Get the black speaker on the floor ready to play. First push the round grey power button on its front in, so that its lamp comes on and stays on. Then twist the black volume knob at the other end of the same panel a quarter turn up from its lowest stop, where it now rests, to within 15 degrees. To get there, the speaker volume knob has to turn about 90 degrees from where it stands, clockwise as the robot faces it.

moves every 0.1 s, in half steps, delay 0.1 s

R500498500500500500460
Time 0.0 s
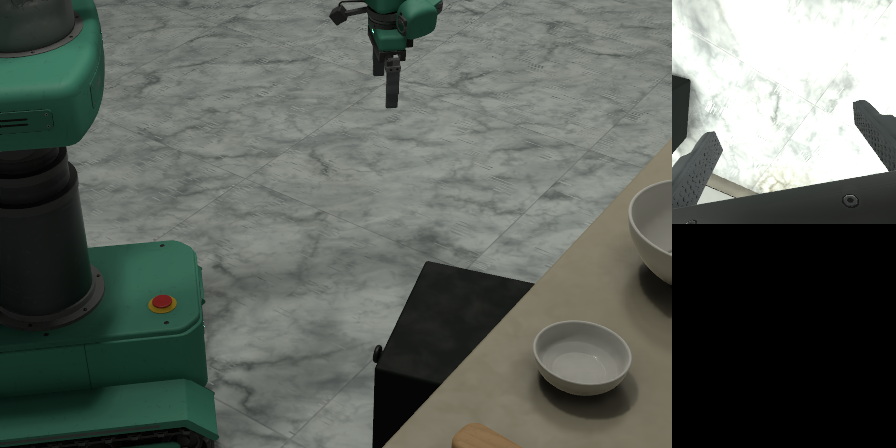C535 R524740695500600500485500599110e494623680

R500506484506502494460
R497520460512504486460
R491534433517506482460
R489544419517508477460
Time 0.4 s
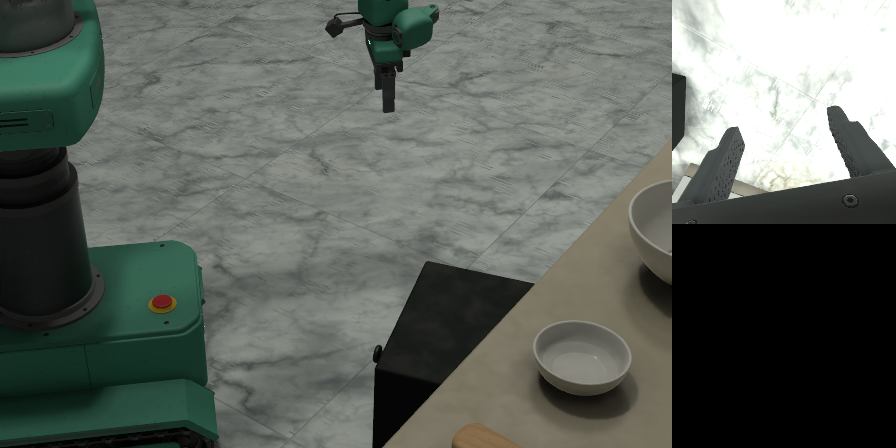C535 R523743689506600505487495599070e494623675

R488550409514510474460
R488552405508512473460
R489552403503514474466
R491552399498516474500
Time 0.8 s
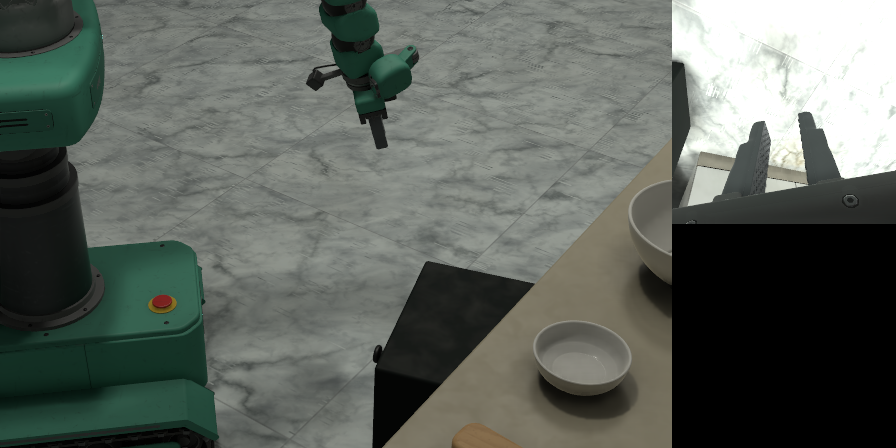C535 R522754670526596512493489599011e495630659

R493550399491516475500e489566483
R496548398483516473500
R510546385474518472500
R511544392473516474500
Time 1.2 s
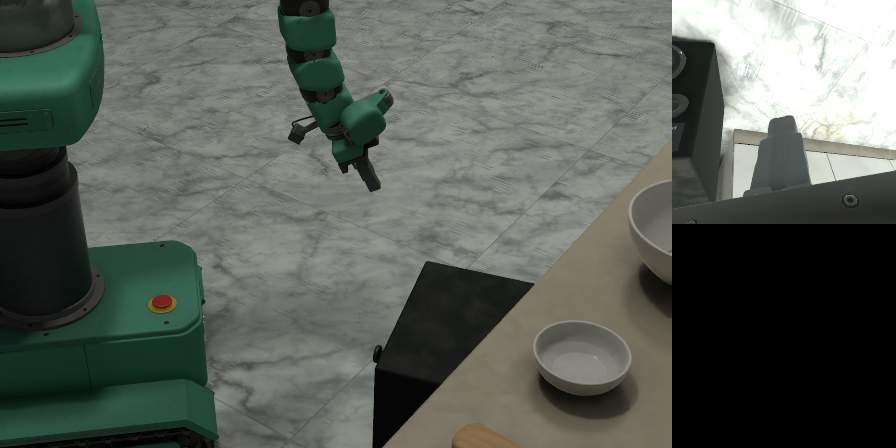C535 R520765649544590501503497600000e493644654

R504540413472514476500
R504538418469514477500
R507534424467512477500
R510532431466510479500
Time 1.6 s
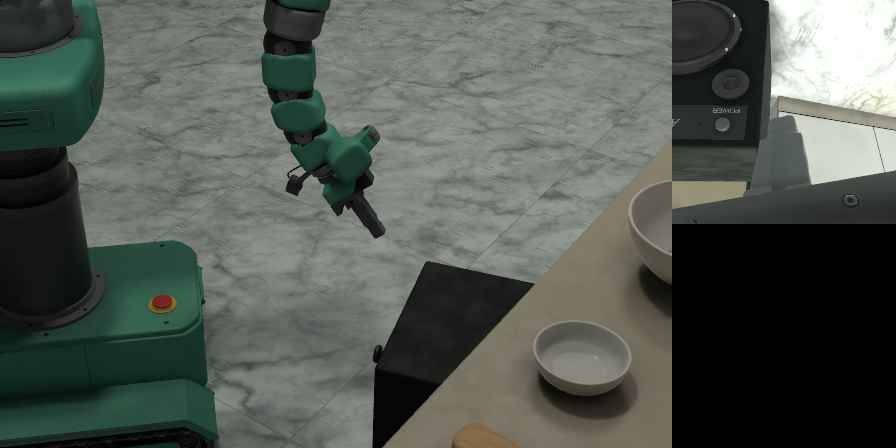C535 R521774630557579479514516598000e491660653

R511530433468510480500
R513526439467510482500
R520522447467508482500
R522520455470506484500
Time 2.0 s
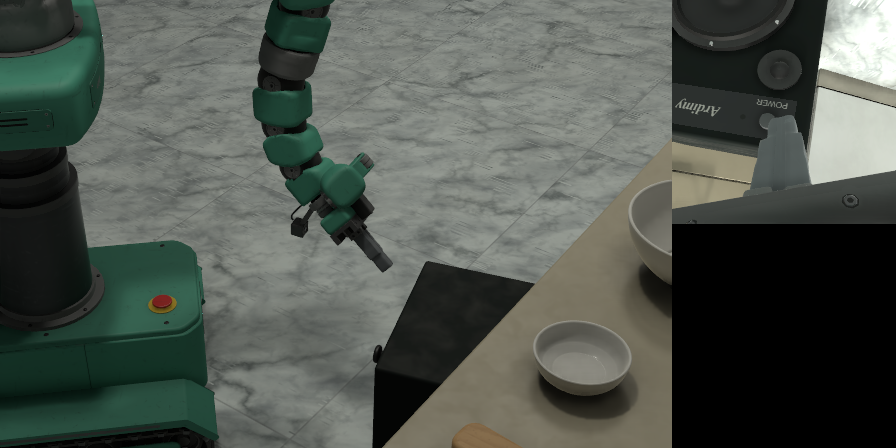C535 R524781616565563457523537590000e490677653

R521512466475504487500
R520508479481502490500
R515504490488502493500
hold
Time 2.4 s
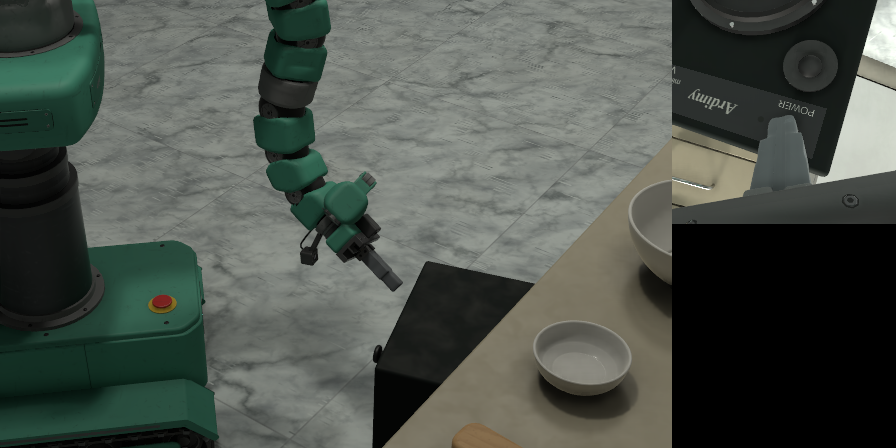C535 R527784608568549446529549582000e488690653

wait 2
R500498500
hold
R498496499
hold
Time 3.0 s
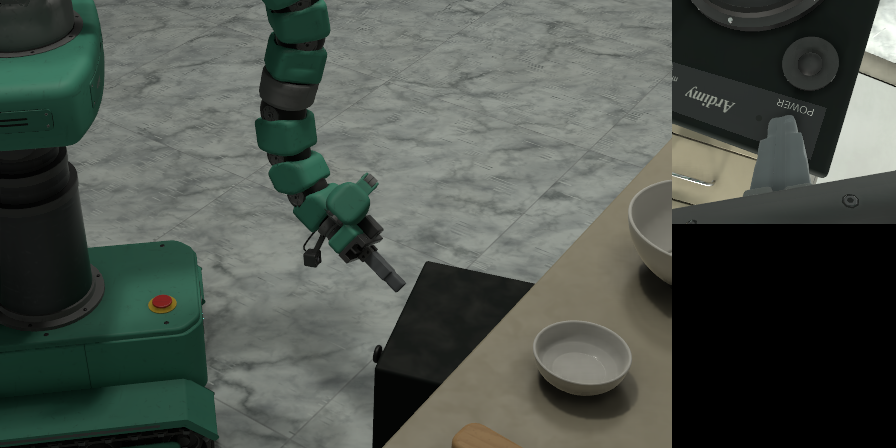C535 R528784609568549445530550582000e488692654

R500496500
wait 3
R501498498
R505502496
R507504495498498499500
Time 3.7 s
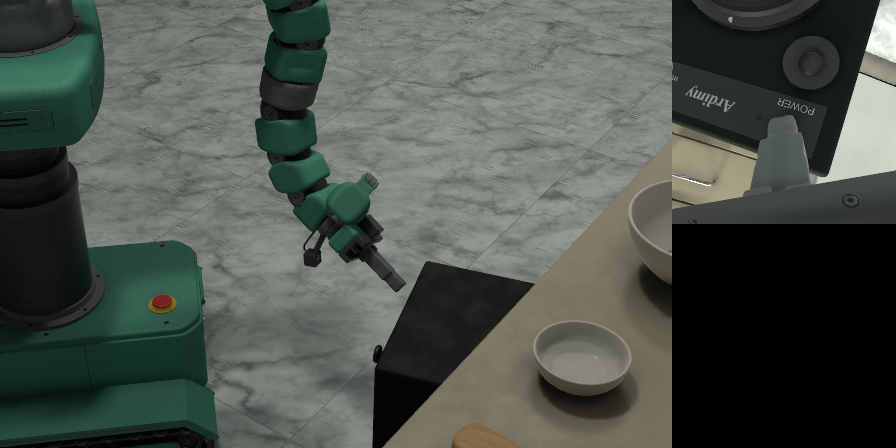C535 R528784608568549445530550582000e488691654

R508504493
R506504494
R506504494
R506502494
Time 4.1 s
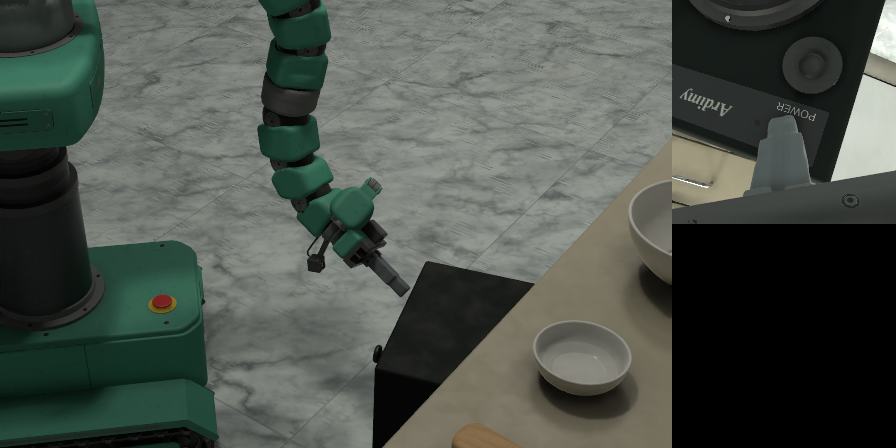C535 R530785607569548446529550581000e488693652

R508500493
R511498497
R510496499
R508496498
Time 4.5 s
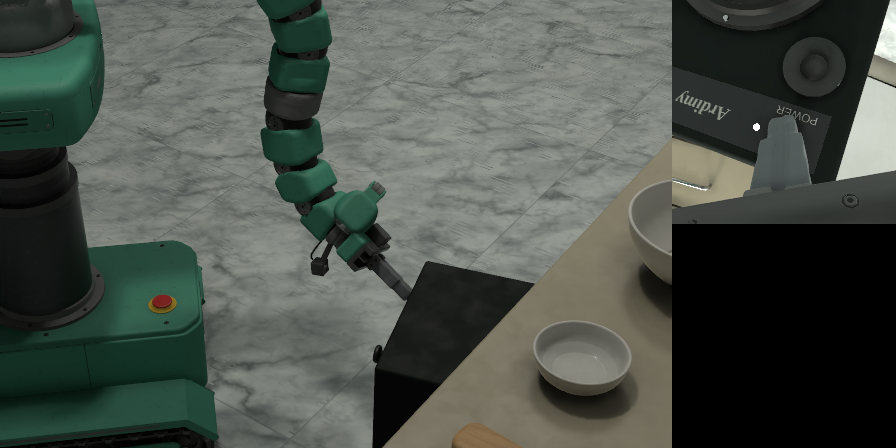C535 R532786606569548446529550581000e489694650

R508496498
R500496500
hold
hold
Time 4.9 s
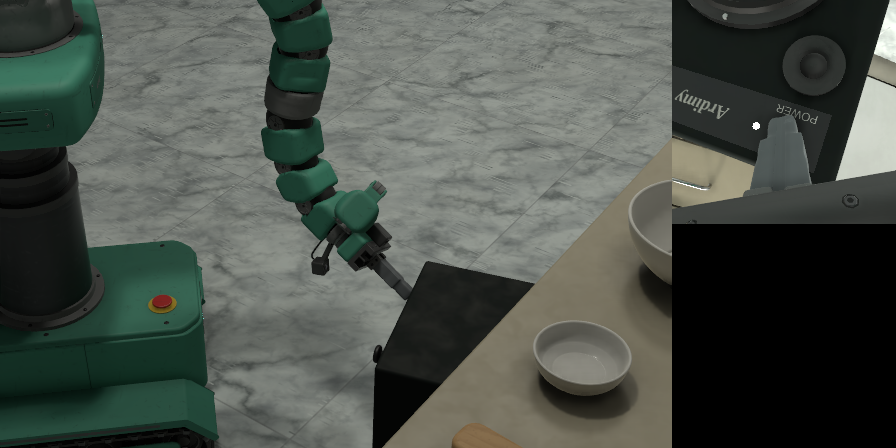C535 R531786606569548446529550581000e489694650

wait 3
R478496495495500502500
R454496484489500503540
R439498458485502508540
R435500431482502508540
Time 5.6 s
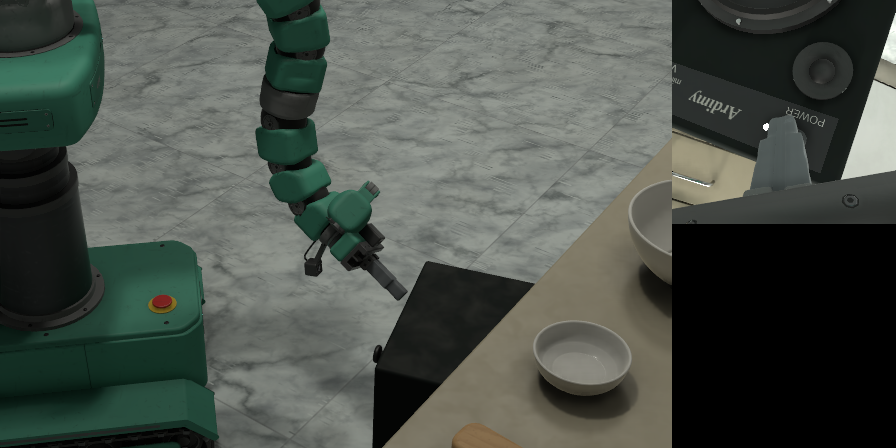C535 R527785605568547444528554580000e487695651

R443498417479502509538
R453496411477502508500
R461494404477502508500
R470496404478502506500
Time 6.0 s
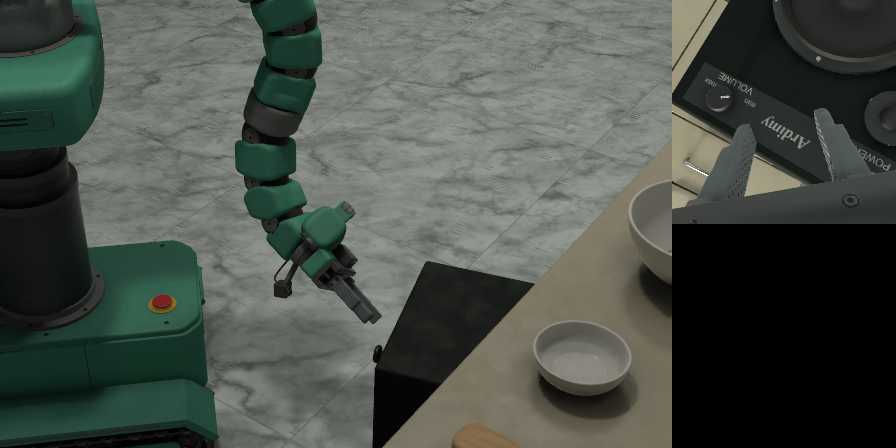C535 R515786588565543437525566571051e485699642

R487496420483502507500
R499496443488500505500
R504496468492500502500
hold
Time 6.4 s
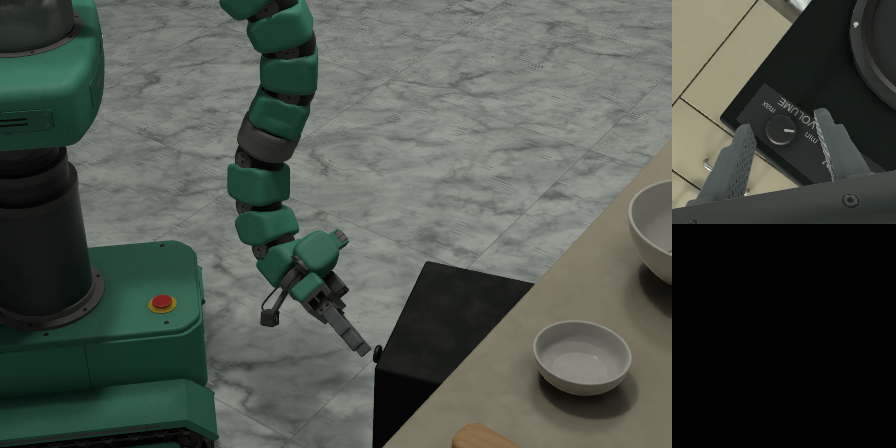C535 R512785571562538431522576561051e484702629

hold
hold
hold
R518498496
R533496490503498499500
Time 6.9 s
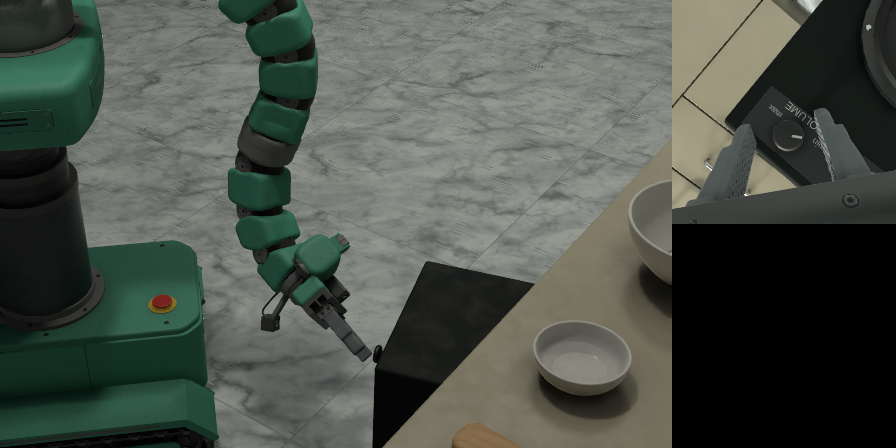C535 R512785570562537431522577560051e484703628

R531496489
R517496493
R508498498
hold
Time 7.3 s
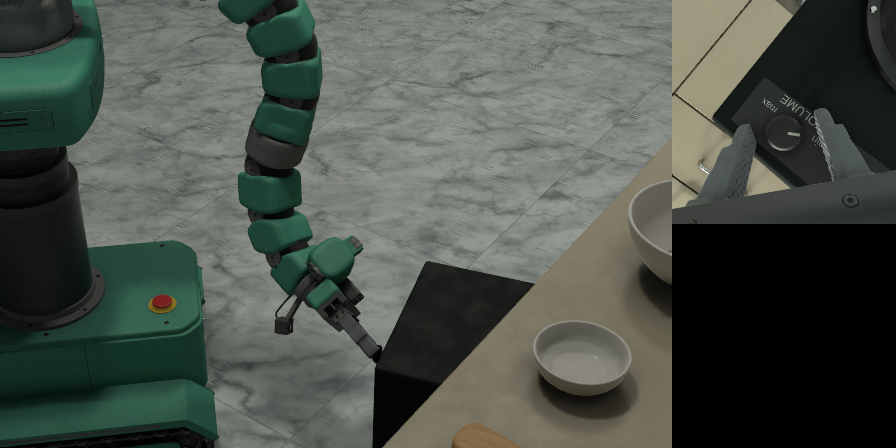C535 R518785568563537431522576561051e486701625

hold
R498496499500500500460
R498496499500500500460
R500498500500500500460
R499498502500500500464
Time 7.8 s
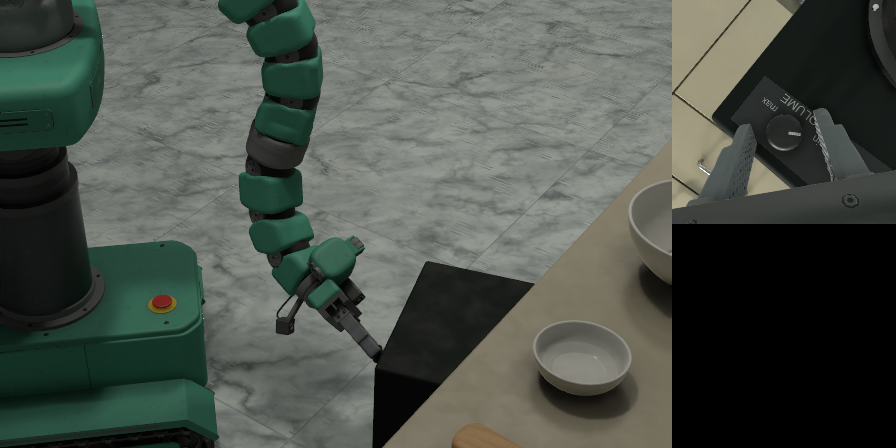C535 R518785568563537432522576561036e486701625

hold
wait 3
R499498502515500494500
R499498502531500489500
R500498500537500486500
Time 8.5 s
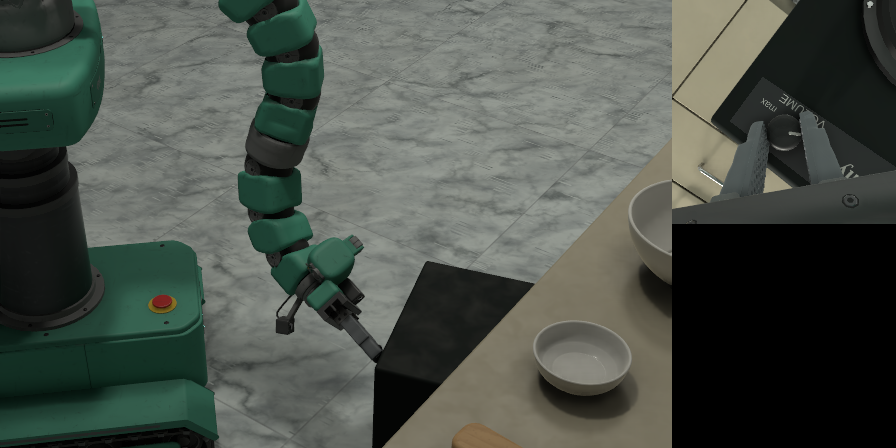C535 R518785568564540434524571566028e486700624

R500498500536502488500
R500498500536502488500
R501498498537500486500
R501498498537500486500
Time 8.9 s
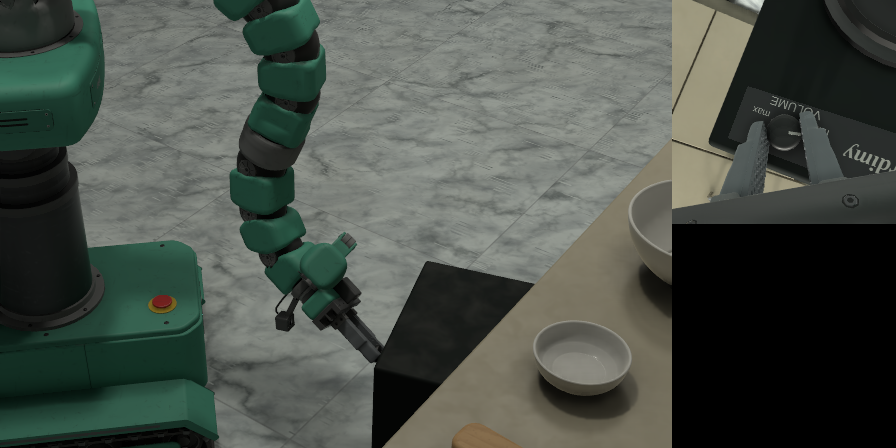C535 R518785569568550447530548583028e486693610

R501498498536500488500
R501498498536500488500
R501496498537500486500
R502496496537500486500
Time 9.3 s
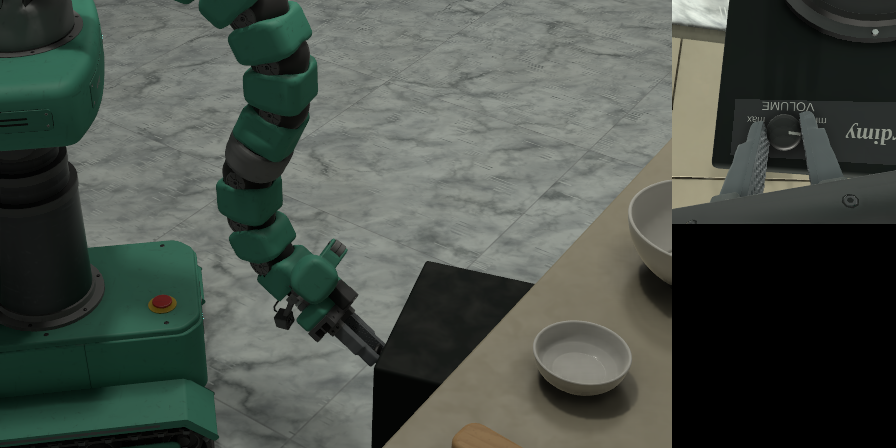C535 R518785569573556461533520592028e483689594

R502496496536500488500
R502496496536500488500
R500496496537500486500
R500496496537500486500
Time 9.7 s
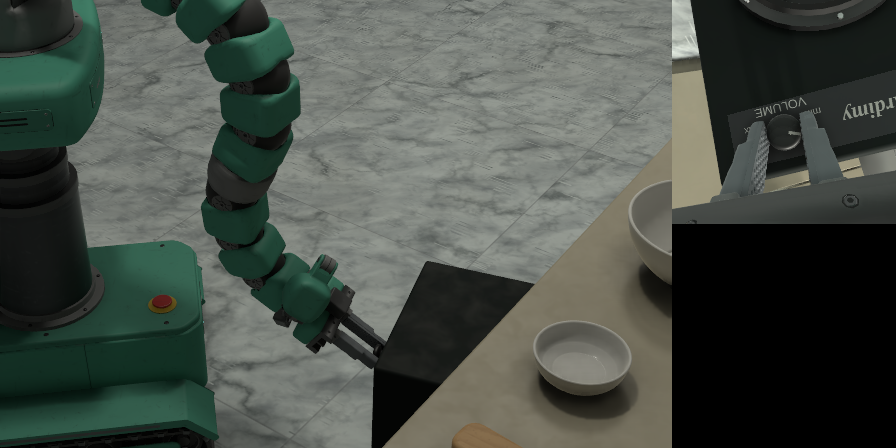C535 R518785569579557478533491594028e477688578

R500496496534502487500
R500496496534502487500
R500496496536502488500
R500496496536500488500
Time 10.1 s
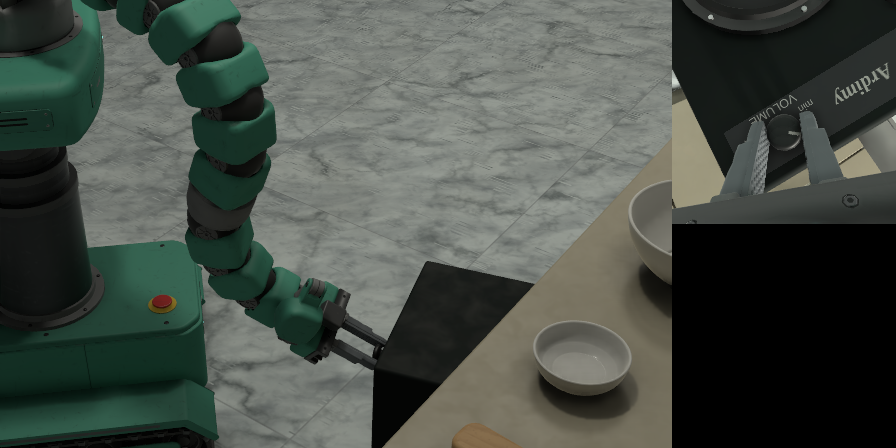C535 R518785570585553493531463587028e469690565

R498496495535500485500
R498496495535502485500
R498496495533502489500
R498496495520502493500
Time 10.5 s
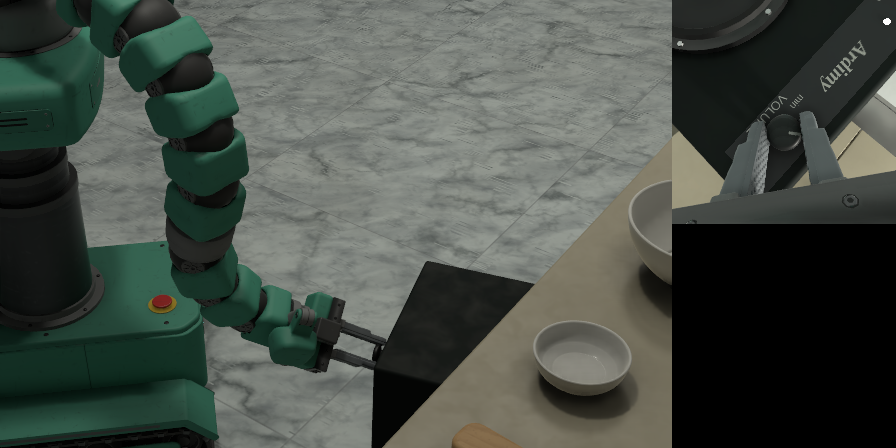C535 R518785570589544506526438574028e461695555

hold
R498496492500502500500
hold
R500498500500500500500
hold
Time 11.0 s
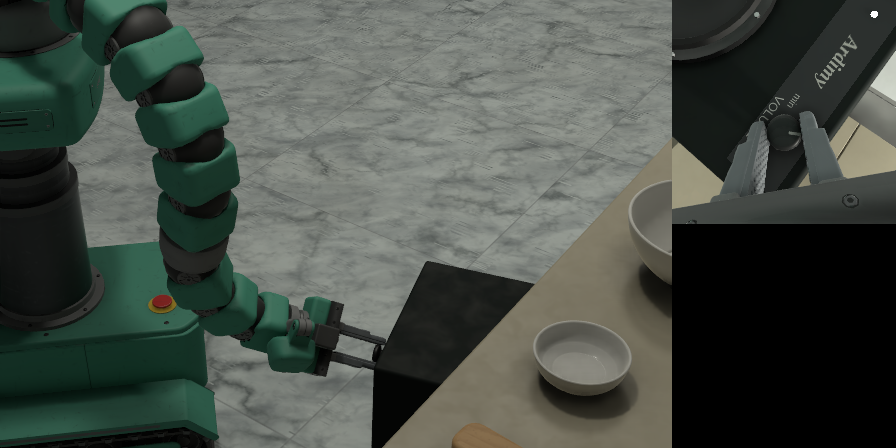C535 R519785570590542509524433570028e458698552

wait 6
R500498500500500500512
hold
hold
hold
R500496500500500500540
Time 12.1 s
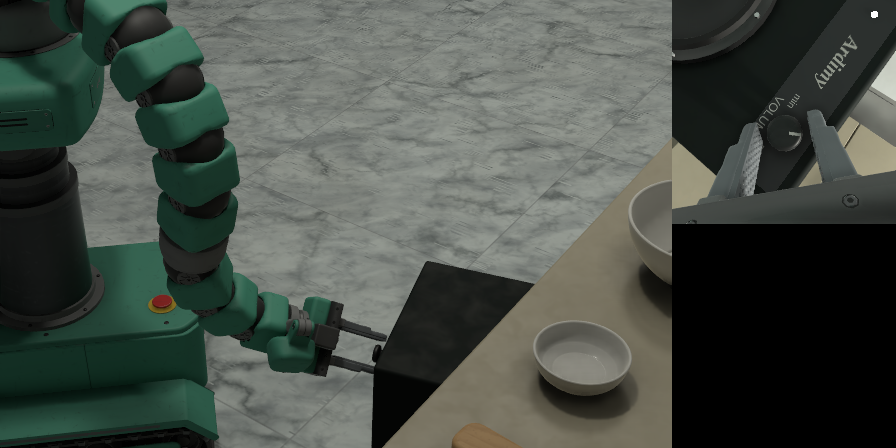C535 R519785570590542509524433570040e458698552

R485494499500500500540
R462488498500502500540
R437482502500502500531
R420480509
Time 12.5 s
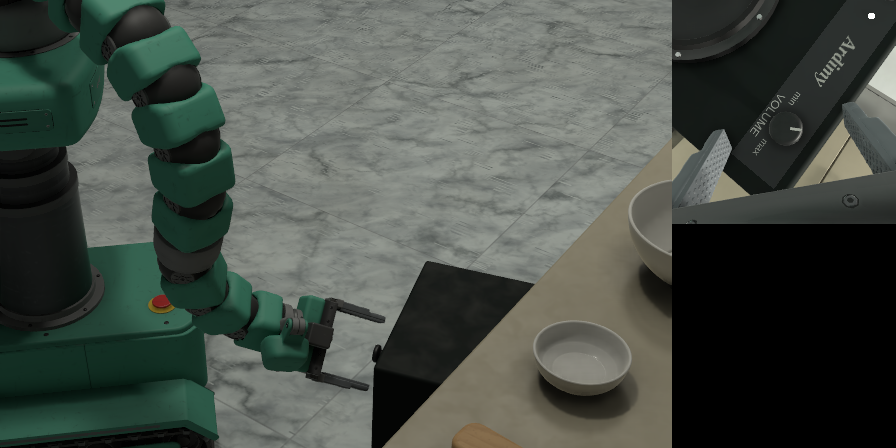C535 R515784570590542508525433570108e455697551

R422480510
R431482510
R456488506
R480494503
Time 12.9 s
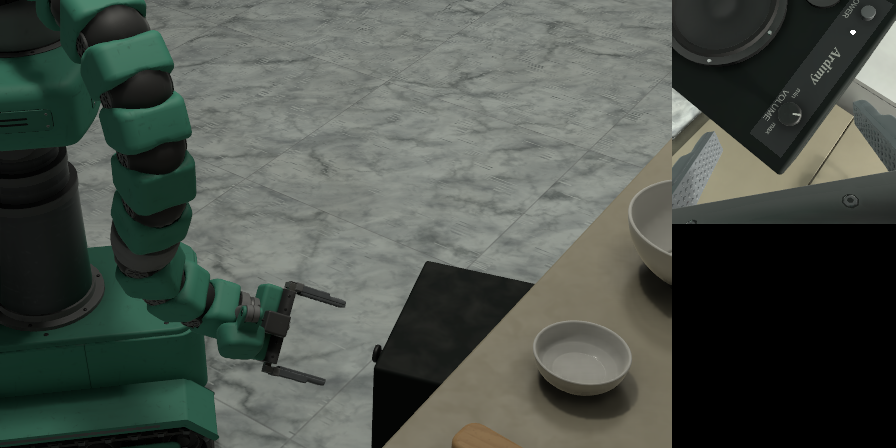C535 R499780572590542507526433570110e443696545

hold
hold
hold
hold
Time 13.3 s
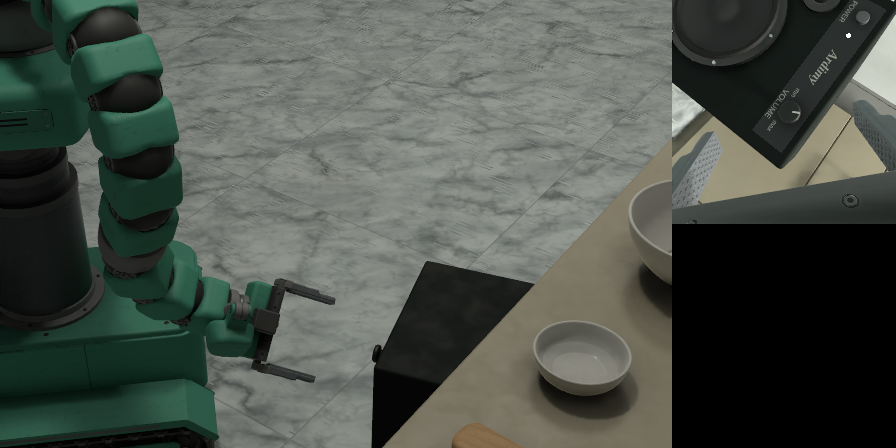C535 R497780572590542508525433570110e440696544

hold
hold
hold
hold
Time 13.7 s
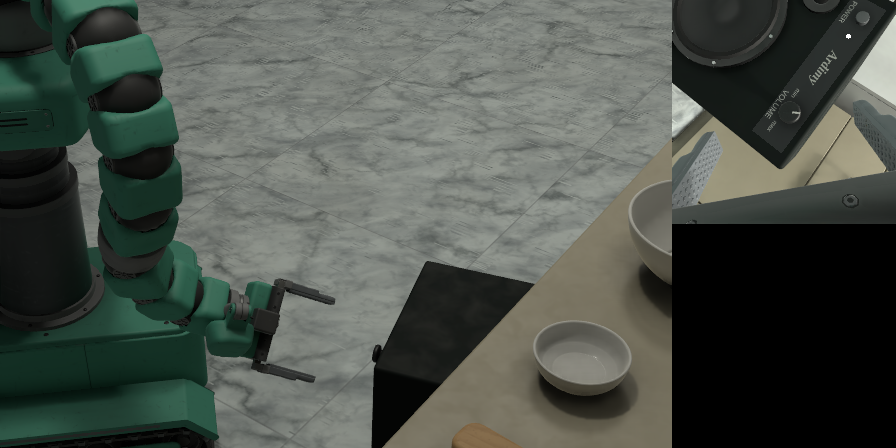C535 R497780572590542508525433569110e440696544

hold
